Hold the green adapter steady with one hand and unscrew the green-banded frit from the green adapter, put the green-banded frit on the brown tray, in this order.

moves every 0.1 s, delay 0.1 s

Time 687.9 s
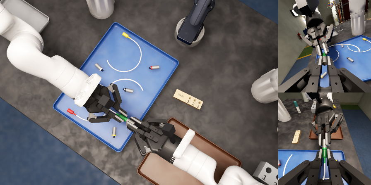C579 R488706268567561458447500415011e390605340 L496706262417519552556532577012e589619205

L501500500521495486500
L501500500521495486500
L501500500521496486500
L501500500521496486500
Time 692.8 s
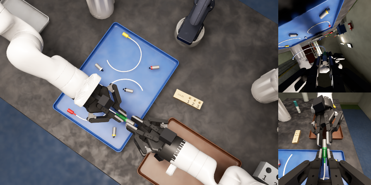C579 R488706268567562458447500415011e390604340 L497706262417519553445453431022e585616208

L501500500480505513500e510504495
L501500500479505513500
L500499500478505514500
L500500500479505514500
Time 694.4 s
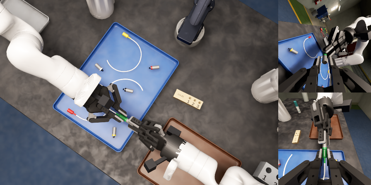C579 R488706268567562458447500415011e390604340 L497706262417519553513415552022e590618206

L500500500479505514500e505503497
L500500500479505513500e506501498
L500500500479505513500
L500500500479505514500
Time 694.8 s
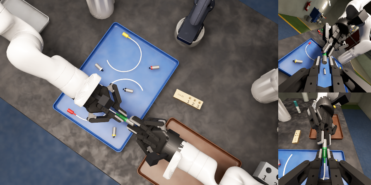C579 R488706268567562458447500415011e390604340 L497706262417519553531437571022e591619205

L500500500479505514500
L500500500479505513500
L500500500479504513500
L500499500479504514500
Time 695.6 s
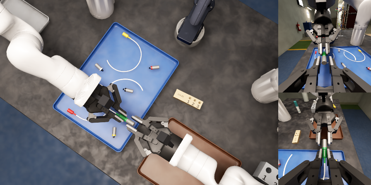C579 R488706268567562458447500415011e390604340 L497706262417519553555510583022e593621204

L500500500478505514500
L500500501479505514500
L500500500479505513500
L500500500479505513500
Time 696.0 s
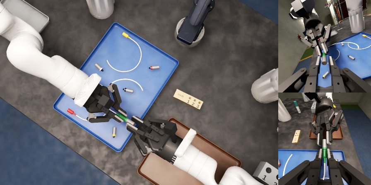C579 R488706268567562458447500415011e390604340 L497707262417519553555548569022e594621203

L500499501479505514500
L500500500479505514500
L500500500479505514500
L500500500479505514500
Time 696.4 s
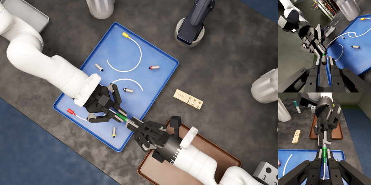C579 R488706268567562458447500415011e390604340 L496706262417519553546577544022e595621203

L500500500479505513500
L500500500479504513500
L500500500479504514500e507505496
L500501500479505514500e506506496
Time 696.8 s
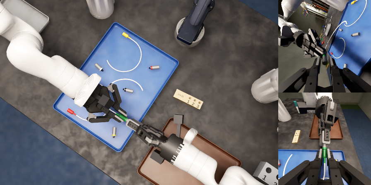C579 R488706268567562458447500415011e390604340 L496706262417520552530595512022e597622202

L500500500479505514500e504503498
L499499500479505514500e503502498
L500500500479505513500e504502498
L500500500483504511500
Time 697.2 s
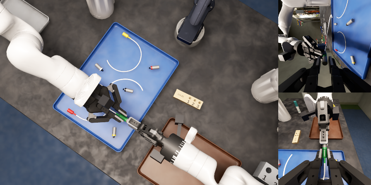C579 R488706268567562458447500415011e390604340 L496706262417519552506596474022e599624201

L500500500492502506500
hold
hold
L500500500500500499500
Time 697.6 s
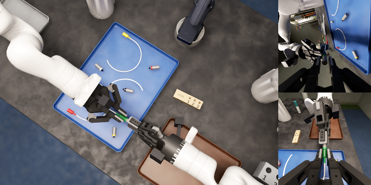C579 R488706268567562458447500415011e390604340 L496706262417519552501594467022e600625200

hold
hold
L500500501500500500478
hold
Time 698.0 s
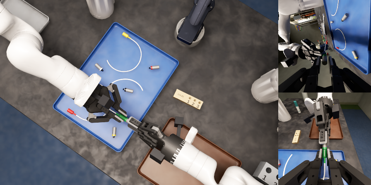C579 R488706268567562458447500415011e390604340 L496706262417520552501594467020e600624201

hold
hold
L500500500504499498500
L500500500513497492500
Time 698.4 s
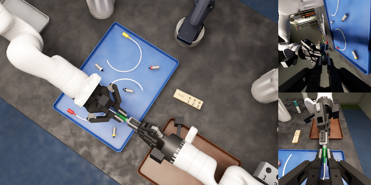C579 R488706268567562458447500415011e390604340 L496706262417519552502595468012e600624201

L500500500519496488500
L500500500521495486500
L501500500521495486500
L501500500521495486500
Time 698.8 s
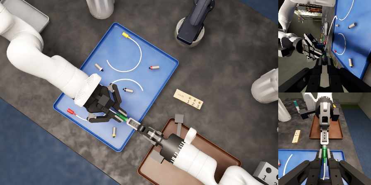C579 R488706268567562458447500415011e390604340 L496706262417519552521598497012e598624201

L500500500521495486500
L500500500521495486500
L500500500521495486500
L501500500521495486500
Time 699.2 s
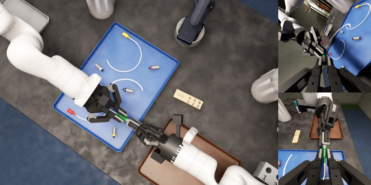C579 R488706268567562458447500415011e390604340 L496706262417519552539587530012e597622202

L501500499521496487500
L501500499521496487500
L500501500522495486500
L501500500521495486500
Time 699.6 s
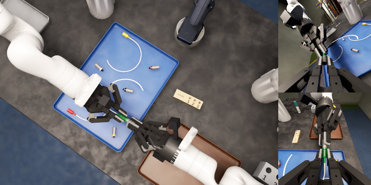C579 R488706268567562458447500415011e390604340 L496706262417519552551563559012e595622203

L501500500521495486500
L501500500521495486500
L501500499521496486500
L501500499521496486500
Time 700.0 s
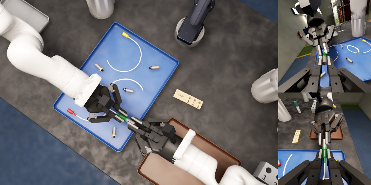C579 R488706268567562458447500415011e390604340 L497706262417519552556523580012e593620204

L501501500521495486500
L501501500521495486500
L501500499521496486500
L501500499521496486500
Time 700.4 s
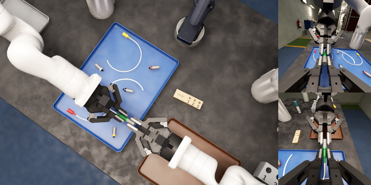C579 R488706268567562458447500415011e390605340 L497706262417519552551489585012e592620204

L501501500521495486500
L501501500521495486500
L501500499521495486500
L501500499521496487500
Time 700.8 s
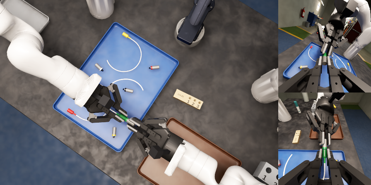C579 R488706268567562458447500415011e390605340 L497706262417519552538452579012e591619205

L501500500521496487500e501501499
L501501500521495486500
L502500500522495486500
L502500499522496486500
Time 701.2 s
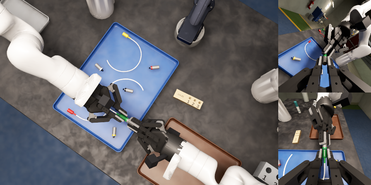C579 R488706268567561458447500415011e390605340 L497706262417519552519423560012e591619205

L501501500521496486500
L501500500521495487500
R498500500 L502500500521495487500
L502500499521496486500
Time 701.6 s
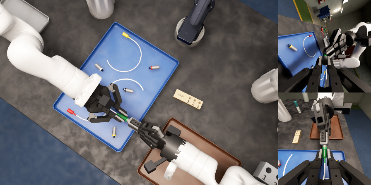C579 R488706268567561458447500415011e390604340 L497706262417519552495404528012e589618206

L501500499521496486500
L501500499521495486500
L502500500521495487500
L502500499521495487500
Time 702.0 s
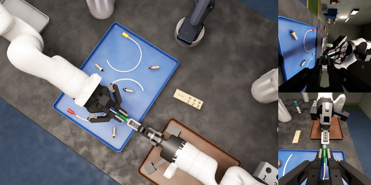C579 R488706268567561458447500415011e390605340 L497706262417520552476403498012e588618206

L502500499522495486500
L502500499522495486500
L502500499521495487500
L501500499521495487500
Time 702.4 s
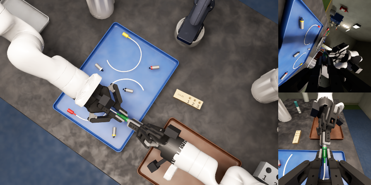C579 R488706268567561458447500415011e390605340 L497706262417519552459416465012e587617207

L501500499521496486500
L502500499521496486500
L502500499521495486500
L502500499521495487500
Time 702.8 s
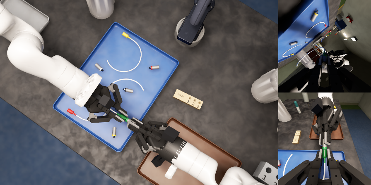C579 R488706268567561458447500415011e390605340 L497706262417520552446446435012e586617208

L502500499517496489500
L502500499509498494500
hold
hold
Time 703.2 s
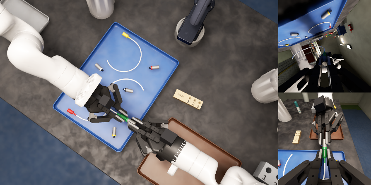C579 R488706268567561458447500415011e389605340 L497706262417519552444463425012e586617208

L500500500500500500500
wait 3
L500500500500500500500
hold
hold
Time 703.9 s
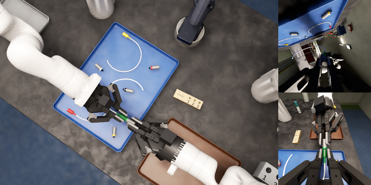C579 R488706268567561458447500415011e390605340 L497707262417519552444464425012e585617208

hold
hold
L501500500500500500510
hold
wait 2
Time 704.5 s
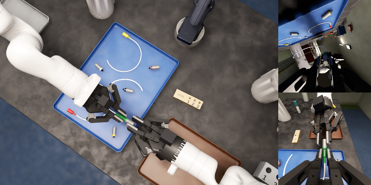C579 R487706268567562458447500415011e390604340 L497707262417519552444465425022e585617208

L500499500494502504500e505501498
L501499499486504509500e509503496
L502500498481504512500e512504494
L501500500479505513500e511505494
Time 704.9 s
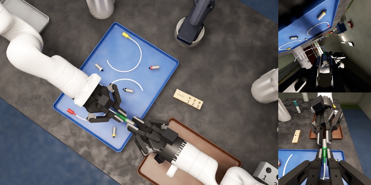C579 R488706268567562458447500415011e390604340 L497706262417519552446449433022e587617207

L500500500479505513500
L500499500479505514500
L500500499479505514500
L500500501479505513500
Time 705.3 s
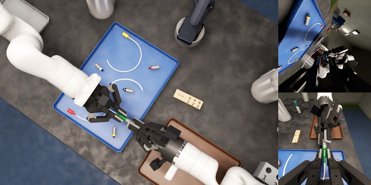C579 R488706268567562458447500415011e390604340 L497706262417519552457418462022e591619205

L499500500479505513500
L500500500479505514500
L500500500479505514500
L500500501479505513500
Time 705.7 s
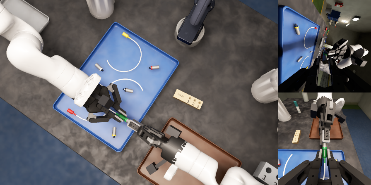C579 R488706268567562458447500415011e390604340 L497706262417519552472404490022e592619205

L500500500479505513500
L500500500479505514500
L500500500479505514500
L500500500479505513500
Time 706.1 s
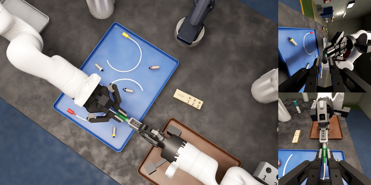C579 R488706268567562458447500415011e390604340 L497707262417519553493403524022e593620204

L499500500478505513500e505501499
L499500500478505514500
L500500500479505514500
L500499500479505513500
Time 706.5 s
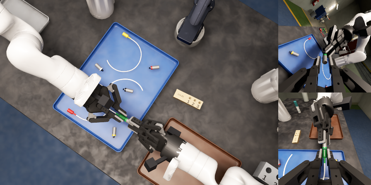C579 R488706268567562458447500415011e390604340 L497707262417519552515417554022e594621203

L500500501479505513500
L500500500479505514500
L500500500479505514500
L500500500479505513500
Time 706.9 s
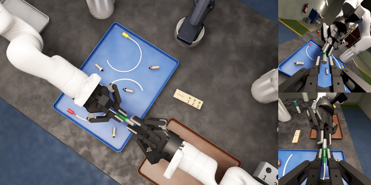C579 R488706268567562458447500415011e390604340 L497706262417519553535444575022e595622203

L500500500479505513500
L500500500479504514500
L500500500479504514500
L500500501479505513500
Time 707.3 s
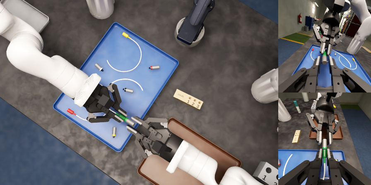C579 R488706268567562458447500415011e390604340 L497707262417519552549480585022e597622202

L500500500478505513500
L500500500479505514500
L500500500479505514500e506505497
L499500500479505513500e506504497
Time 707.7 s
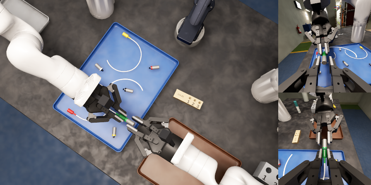C579 R488706268567562458447500415011e390604340 L497707262417519553556519581022e598623202

L500500500479505513500e505502498
L500500500479505514500
L500500500479505514500
L500500500479505514500
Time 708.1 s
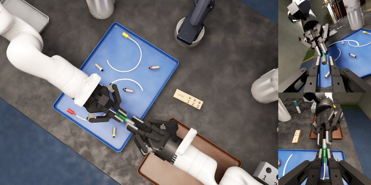C579 R488706268567562458447500415011e390604340 L497706262417519553554555564022e600625200

L500500500479505514500
L500500500479505513500
L500500500479504513500
L500499500479504514500
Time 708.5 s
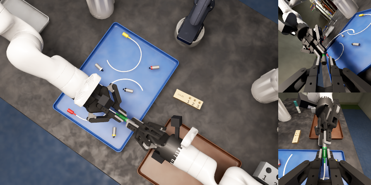C579 R488706268567562458447500415011e390604340 L497707262417519553543582537022e601626200

L500500501479505514500
L500500500479505514500
L500500500479505513500
L500500500479505513500
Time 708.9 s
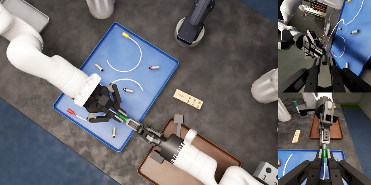C579 R488706268567562458447500415011e390604340 L497706262417519552525597505022e603627199

L499500500479505514500
L500500500479505514500
L500500500482504512500
L500500500490502506500
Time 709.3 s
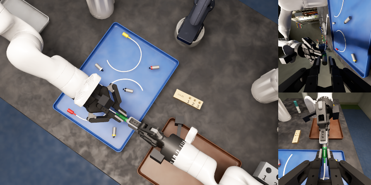C579 R488706268567562458447500415011e390604340 L496706262417519553504596472022e605629198

hold
hold
hold
L500500500500500500478
hold
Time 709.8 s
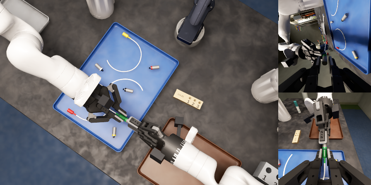C579 R488706268567562458447500415011e390604340 L496706262417519552501594467022e606629198

hold
hold
L500500500504499498500
L500500500512497492500
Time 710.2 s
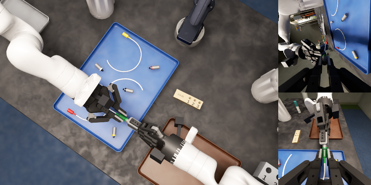C579 R488706268567562458447500415011e390604340 L496706262417519552501594467012e606629198

L500500500519496488500
L500500500521495486500
L500500500521495486500
L500500500521495486500
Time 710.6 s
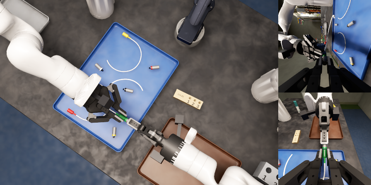C579 R488706268567562458447500415011e390604340 L496706262417519552518598492012e604628199

L500500500521495486500
L500500500521495486500
L501500500521495486500
L501500500521495486500
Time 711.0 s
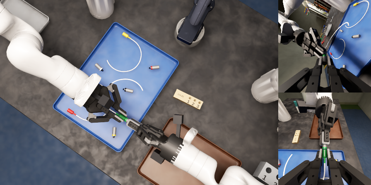C579 R488706268567562458447500415011e390604340 L496706262417519552537589525012e602626200

L500500500521495486500e499499501
L500500500521496487500e498500500
L501500500521496487500
L501500500521495486500
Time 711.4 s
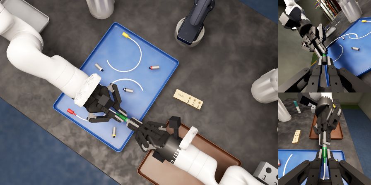C579 R488706268567562458447500415011e390604340 L496706262417519552550567555012e601625200

L500500500521495486500
L500500500521495486500
L501500500521495486500
L501500500521496486500
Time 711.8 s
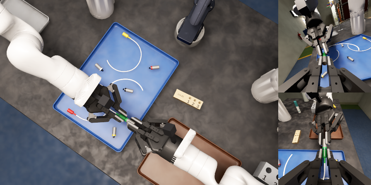C579 R488706268567562458447500415011e390604340 L497706262417519552555534576012e599624201

L501501500521496486500
L501500500521495486500
L501500500522495486500
L501500500521496487500
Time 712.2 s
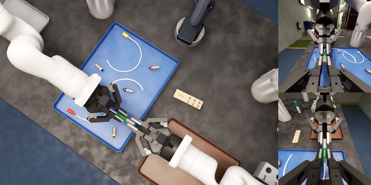C579 R488706268567561458447500415011e390605340 L497706262417520552552495585012e597622202

L501501500521496487500
L501500500521495486500
L501500500521495486500
L501500500522496486500
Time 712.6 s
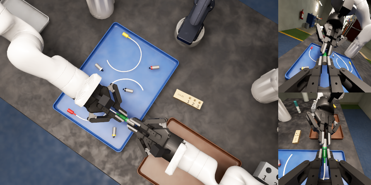C579 R488706268567562458447500415011e390604340 L497706262417519552541457581012e595621203

L501501500522496486500
L501500500521495486500
L501500500521495486500e501500500
L501500499521496487500
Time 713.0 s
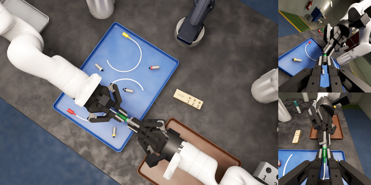C579 R488706268567561458447500415011e390605340 L497706262417520552520423561012e594620203

L501500499521496487500
L501500500521495486500
L501500500521495486500
L501500500522495487500
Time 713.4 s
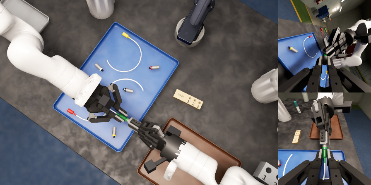C579 R488706268567561458447500415011e390605340 L497706262417520552498405533012e593620204

L501500500522496487500
L502500500521496486500
L501500500521495486500
L501500500521495486500
